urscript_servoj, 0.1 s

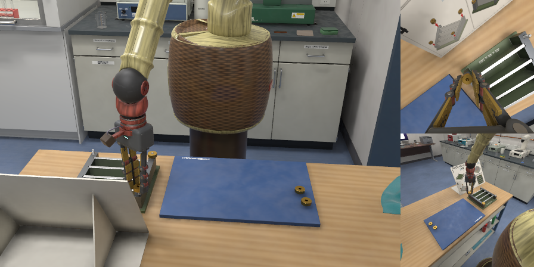R joints 95 48 30 63 0 39 -164, -34 -690 85, 0 0 -100, -93 37 0, 26. Torso joints 421. Base. Camera 407 -1542 749, -27 84 -48, 95 30 0
servoj([1.6638, 0.8359, 0.5186, 1.1019, 0.0003, 0.6804, -2.8576])
rq_move(205)
set_torso([0.421])
set_base([0.000, 0.000, 0.0000])

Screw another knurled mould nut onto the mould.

servoj([1.6644, 0.8421, 0.5198, 1.0988, 0.0002, 0.6753, -2.8581])
rq_move(254)
set_base([0.000, 0.000, 0.0002])
